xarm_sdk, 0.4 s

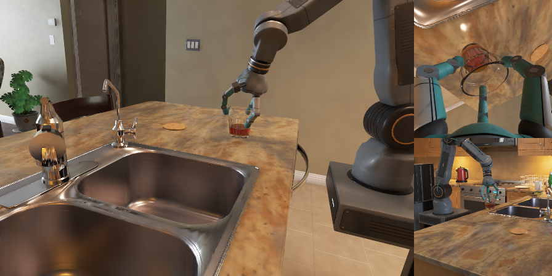R 476 34 1041, 27 -23 -93, 63 -69 35, 77, tips 0 -48 146, 40 22 146, -40 23 146. Camera 313 820 1209, 31 -90 -30, -94 -34 6
arm.set_servo_cartesian([475.7, 33.9, 1041.2, 159.3, -2.2, 43.0])
arm.set_gripper_position(460)
arm.move_thumb(0.0, -47.6, 146.5)
arm.move_index(39.8, 22.2, 146.3)
arm.move_middle(-40.1, 22.9, 146.2)

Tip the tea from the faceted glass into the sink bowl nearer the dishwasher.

arm.set_servo_cartesian([541.3, 133.9, 1040.7, 167.9, -6.0, 40.3])
arm.set_gripper_position(371)
arm.move_thumb(0.0, -25.6, 141.8)
arm.move_index(10.1, 6.2, 136.5)
arm.move_middle(-11.4, 9.6, 137.3)
